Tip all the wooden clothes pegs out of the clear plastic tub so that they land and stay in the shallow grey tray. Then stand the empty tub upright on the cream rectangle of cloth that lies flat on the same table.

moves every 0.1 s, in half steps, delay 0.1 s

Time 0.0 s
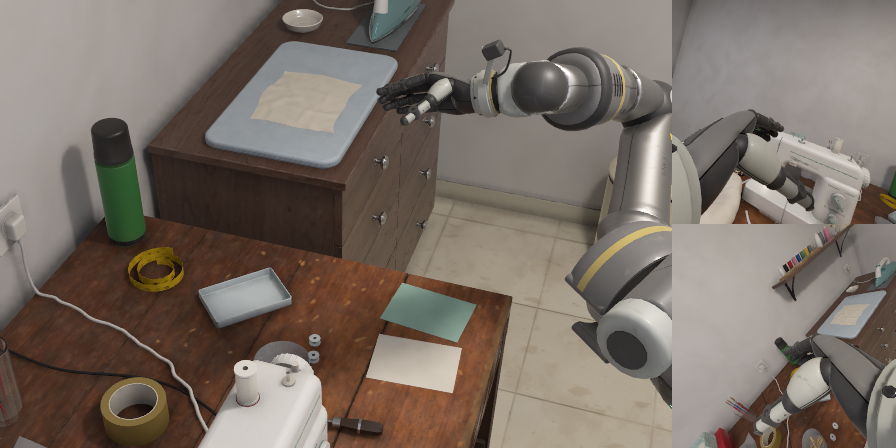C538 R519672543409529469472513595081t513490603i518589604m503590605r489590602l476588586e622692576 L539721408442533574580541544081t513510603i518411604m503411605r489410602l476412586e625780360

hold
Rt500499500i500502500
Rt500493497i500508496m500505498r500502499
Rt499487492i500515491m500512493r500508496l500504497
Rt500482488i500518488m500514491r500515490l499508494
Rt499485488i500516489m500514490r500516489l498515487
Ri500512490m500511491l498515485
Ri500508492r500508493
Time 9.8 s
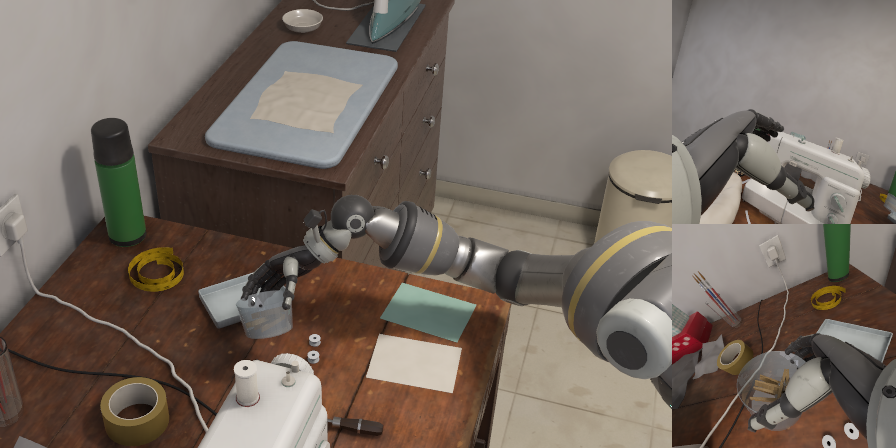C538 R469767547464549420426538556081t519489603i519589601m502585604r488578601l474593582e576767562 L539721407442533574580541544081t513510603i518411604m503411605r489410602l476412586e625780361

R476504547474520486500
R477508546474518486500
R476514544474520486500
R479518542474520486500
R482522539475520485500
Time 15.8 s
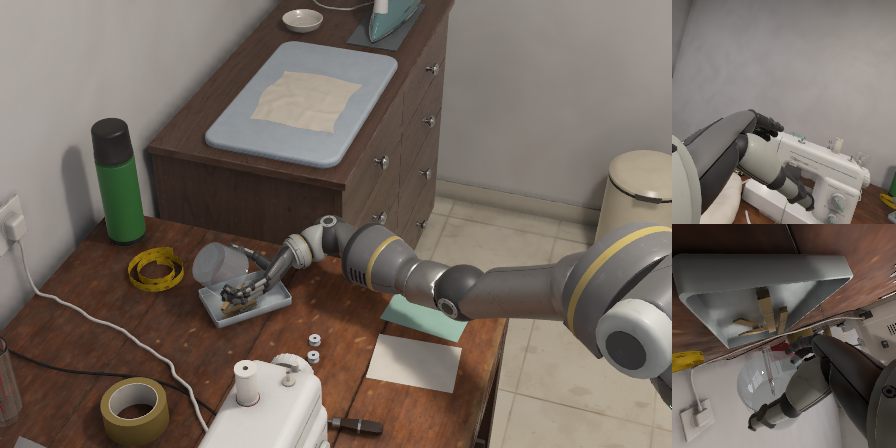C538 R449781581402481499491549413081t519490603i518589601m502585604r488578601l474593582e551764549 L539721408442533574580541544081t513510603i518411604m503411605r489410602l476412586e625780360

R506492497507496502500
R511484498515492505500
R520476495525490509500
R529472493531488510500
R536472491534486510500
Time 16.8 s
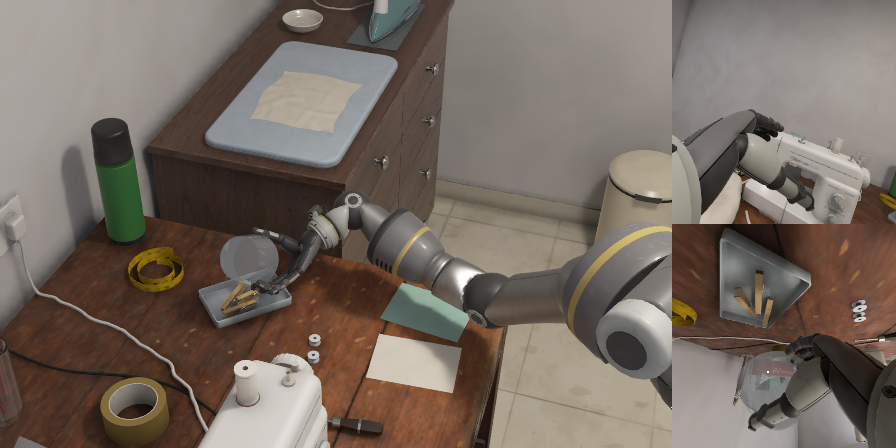C538 R464769576408474470496582442081t519490603i518589601m502585604r488578601l474593582e564771552 L539721408442533574580541544081t513510603i518411604m503411605r489410602l476412586e625780360

R550482486532486511500
R551484485534484512500
R554486485534484512500
R554486485532486511500
R553488483532486511500
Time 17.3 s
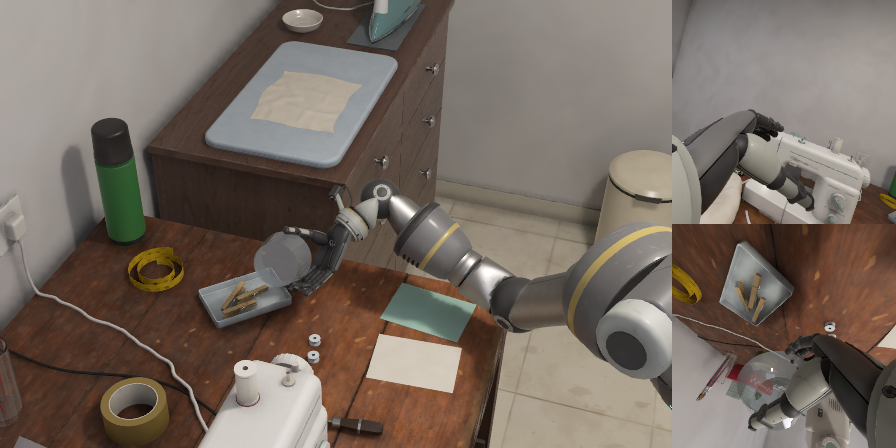C538 R479765571416477450492595470081t519490603i518589601m502585604r488578601l474593582e576775554 L539721408442533574580541544081t513510603i518411604m503411605r489410602l476412586e625780360

R554492482532486511500
R556492484532486511500
R553492483532486511500
R551496485532486511500
R551498485534486512500
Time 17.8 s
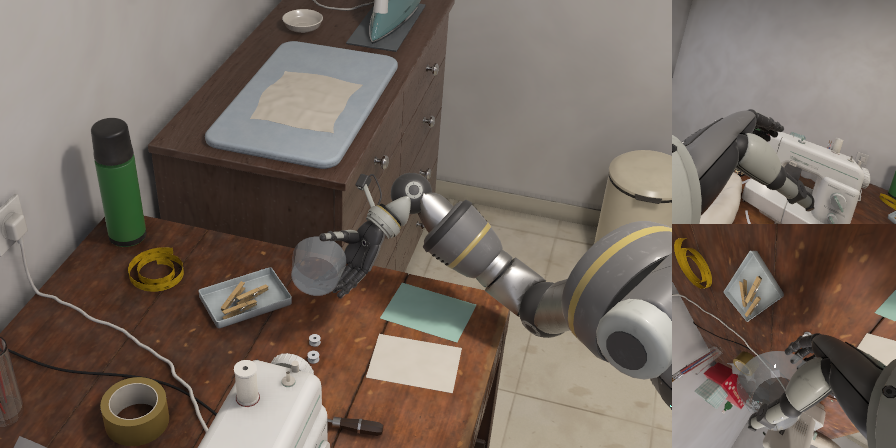C538 R494763566426487434484599499081t519490603i518589601m502585604r488578601l474593582e589778554 L539721408442533574580541544081t513510603i518411604m503411605r489410602l476412586e625780360

R550498483534486512500
R549498485534486510500
R546500485534486510500
R544502486532486511500
R543502485532484511500
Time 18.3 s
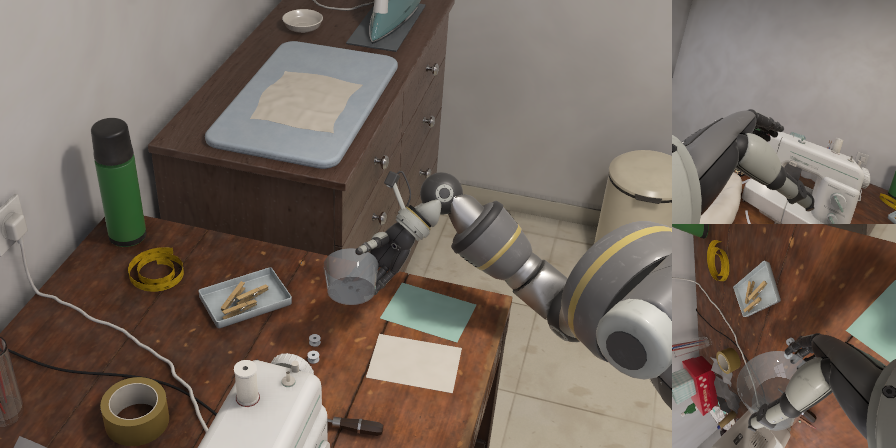C538 R507763561435503424472592527081t519490603i518589601m502585604r488578601l474593582e601780553 L539721408442533574580541544081t513510603i518411604m503411605r489410602l476412586e625780360

R542504486532484511500
R539506489532486511500
R536506489532486511500
R533506488532486511500
R531508490532486511500
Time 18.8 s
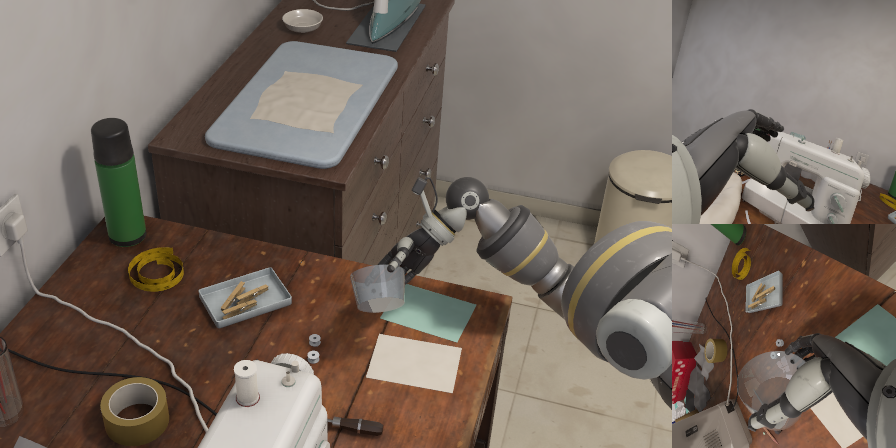C538 R518765558445521419458577548081t519490603i518589601m502585604r488578601l474593582e611780550 L539721408442533574580541544081t513510603i518411604m503411605r489410602l476412586e625780360

R529510490532486511500
R526510490532486511500
R523510489532486511500
R520512492532486511500
R519514494534486510500
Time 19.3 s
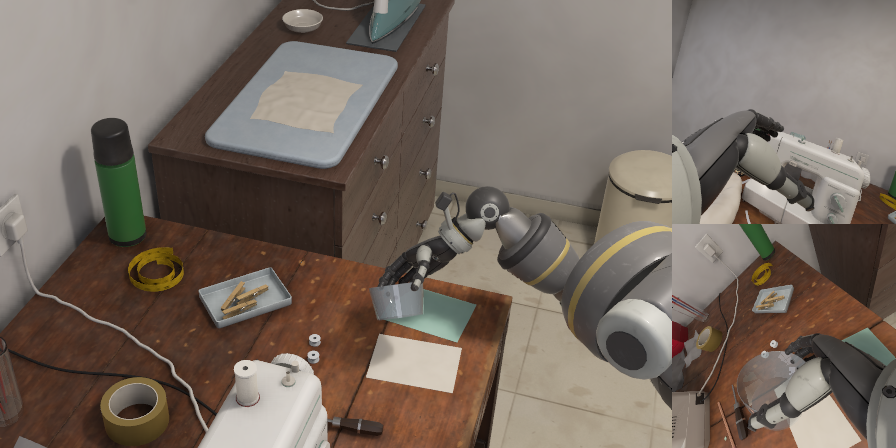C538 R526768555452541422444554563081t519490603i518589601m502585604r488578601l474593582e620781546 L539721408442533574580541544081t513510603i518411604m503411605r489410602l476412586e625780360

R517512492535486511500
R514514492532486511500
R512516495532486511500
R509516495532486511500
R509516495532488511500
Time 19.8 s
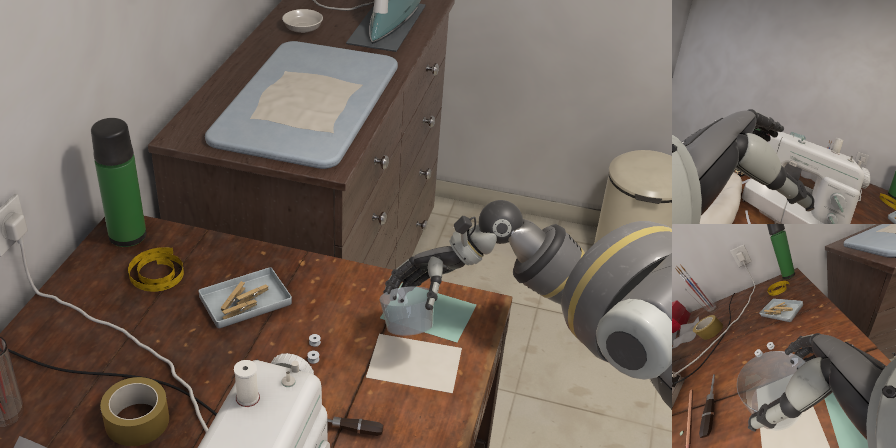C538 R530773554457559432431527567081t519490603i518589601m502585604r488578601l474593582e627781541 L539721408442533574580541544081t513510603i518411604m503411605r489410602l476412586e625780360

R507516496532488511500
R506518497532486511500
R503522497527488508500
R503524497520492506500
R501524499
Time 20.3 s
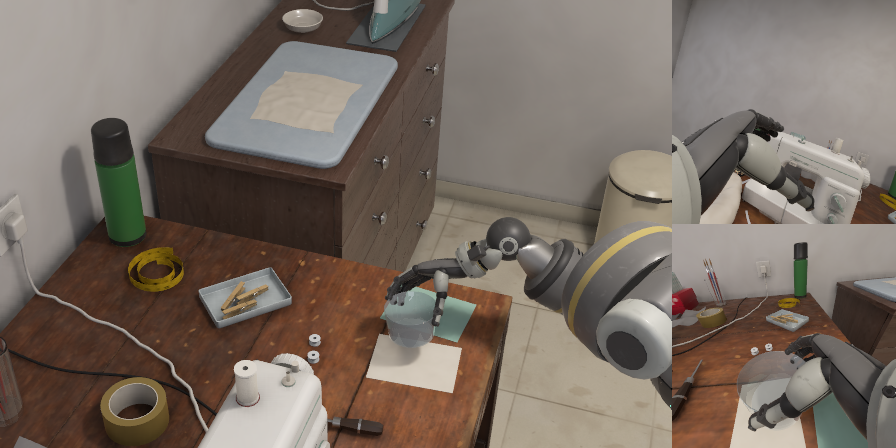C538 R531778553458573445422502563081t519490603i518589601m502585604r488578601l474593582e633782535 L539721408442533574580541544081t513510603i518411604m503411605r489410602l476412586e625780360

R500518500
R500510500
hold
hold
hold
R500504486
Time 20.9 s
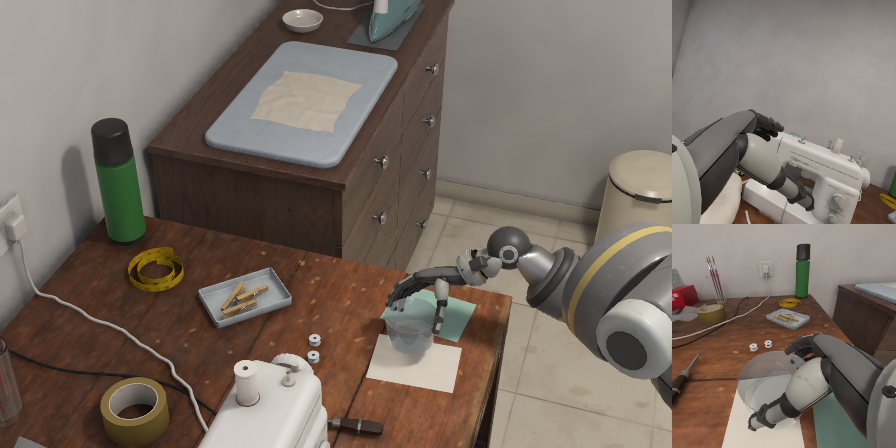C538 R532782553458573447422500562081t519490603i518589601m502585604r488578601l474593582e634783532 L539721407442533574580541544081t513510603i518411604m503411605r489410602l476412586e625780360

R504508472500498500500
R505516465500496500500e508510471
R504524469500494500500e507510469
R504526480
R503524492500498500500
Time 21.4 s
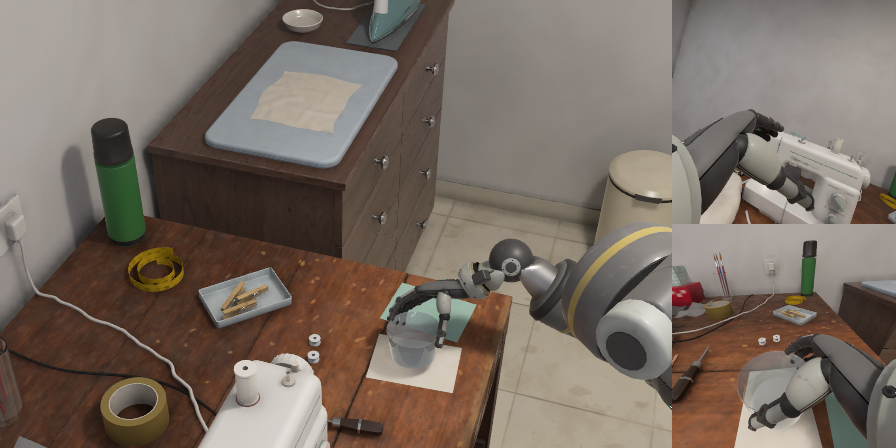C538 R532785546459573446420500560081t519490603i518589601m502585604r488578601l474593582e636785527 L539721407442533574580541544081t513510603i518411604m503411605r489410602l476412586e625780360

R500518497
R499510499
R500504500
hold
hold
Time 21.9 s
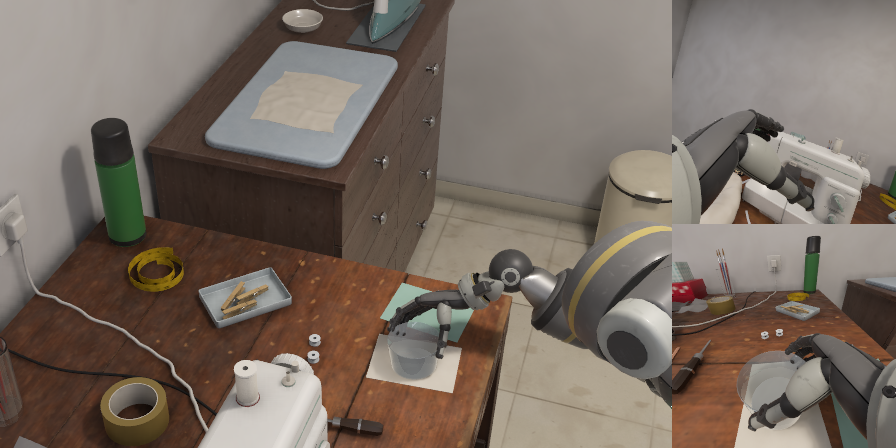C538 R533789545459573446420499559081t519490603i519589601m502585604r488578601l474593582e637785524 L539721407442533574580541544081t513510603i518411604m503411605r489410602l476412586e625780361

Rt498510502i500495501m500495500r501495500
Rt499503501i500498500m500498500r500498500
Rt500499500i500501500m500501500r500501500
Ri500501500l500501499
Ri500502499m500501500r500501500l500502499
Rt499501500i500502499m500501500r500501500l500502498
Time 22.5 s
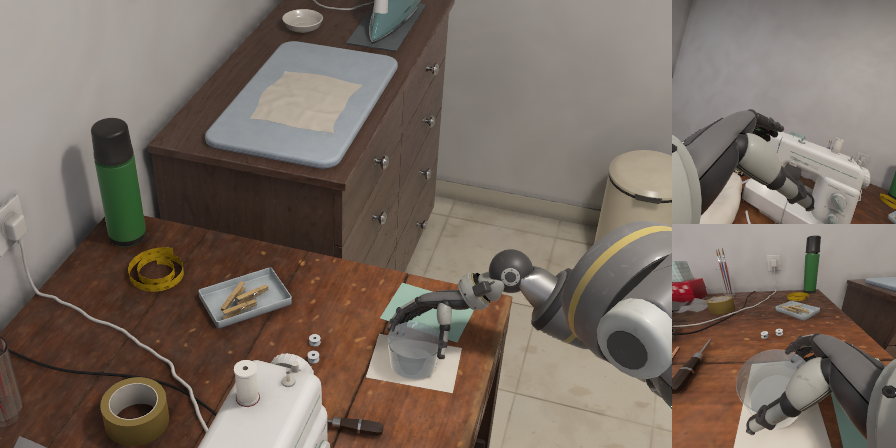C538 R533789545459573446420500559081t520487602i519590601m502586604r488580601l474593582e637785524 L539721407442533574580541544081t513510603i518411604m503411605r489410602l476412586e625780361

Rt499499500i500504498m500503500r500503500l500503497
Rt498495498i499512494m500508499r500508500l500505495
Rt495490494i499515491m501513495r501512499l500507493
Rt495489493i499513492m501514493r501517495l500509491
Rt496492494i499508495m501510493r502513494
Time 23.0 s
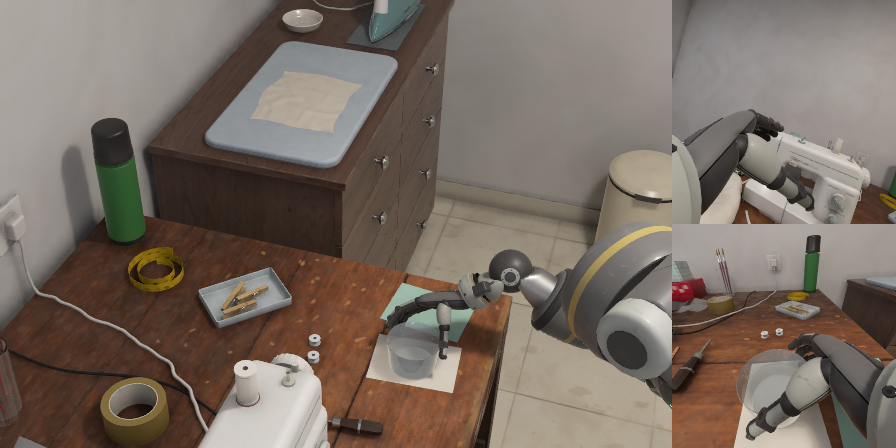C538 R533789545459573445420500559081t518482600i518601596m502594603r488588601l474599577e637785524 L539721408442533574580541544081t513510603i518411604m503411605r489410602l476412586e625780361

Rt496497497i500504498r501510494
R501496501t499499499i500503499r501507496l501500500
R510482510l501499502
R516462520i500501499l501498502
R526440531l501498502
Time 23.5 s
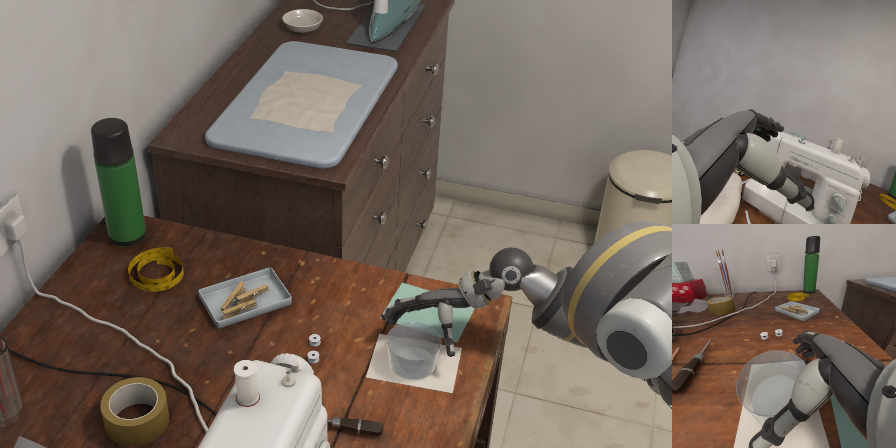C538 R533787546459573445420500559081t513475595i518610590m503604596r490604594l474604571e637784526 L539721407442533574580541544081t513510603i518411604m503411605r489410602l476412586e625780361

R530424538l501498502
R530418541l501498502
R527420541i500499501l501498502e507466551
R523434533e504472540
R518454525i500498502l500499501e502478528
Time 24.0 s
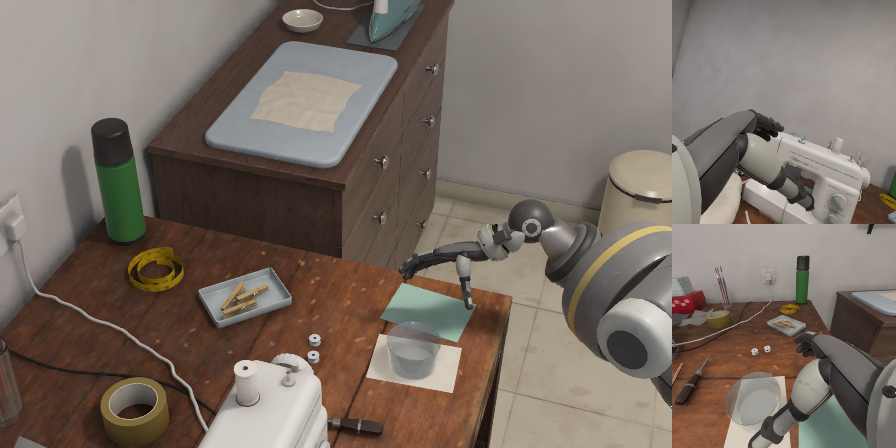C538 R541768556459573446420500559081t513475595i518610590m503604596r490605593l475601574e640776538 L539721408442533574580541544081t513510603i518411604m503411605r489410602l476412586e625780361

R509476513i500497502
Ri500497503
Ri500497503
Ri500497502
R500500500i500497502l500501500
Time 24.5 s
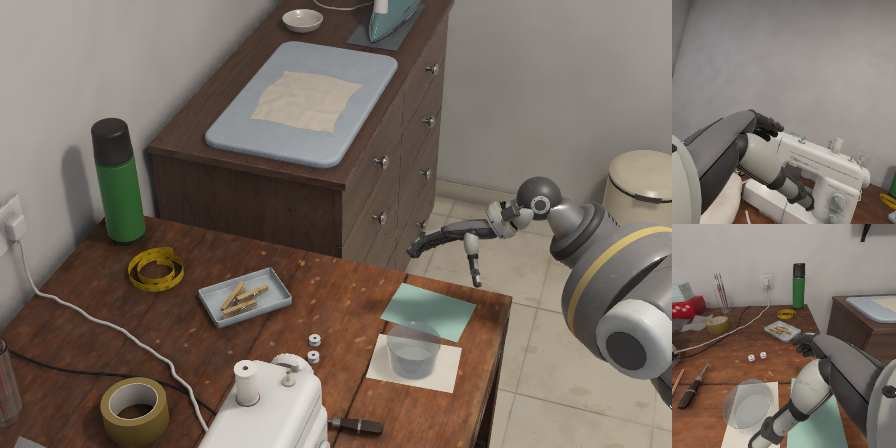C538 R543762559459573445420500559081t513475595i518607593m503604596r490605593l475600575e641773542 L539721407442533574580541544081t513510603i518411604m503411605r489410602l476412586e625780360

hold
hold
hold
hold
hold
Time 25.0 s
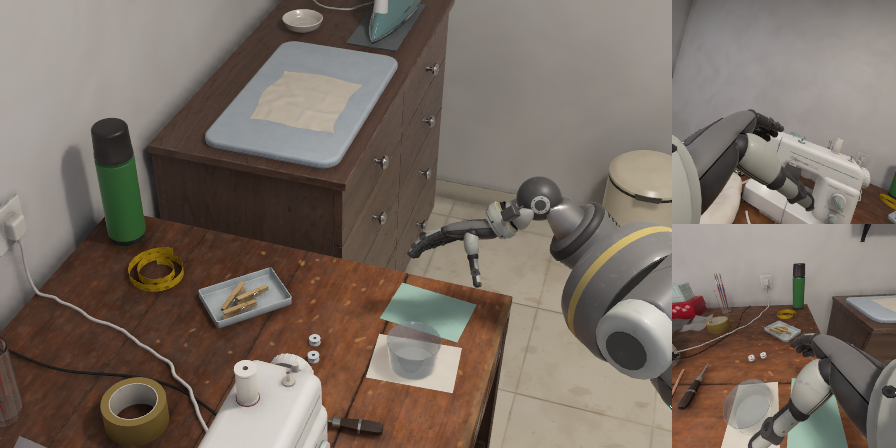C538 R543762559459573445420500559081t513475595i518604595m503604596r490605593l475601575e641773542 L539721408442533574580541544081t513510603i518411604m503411605r489410602l476412586e625780360

hold
hold
hold
hold
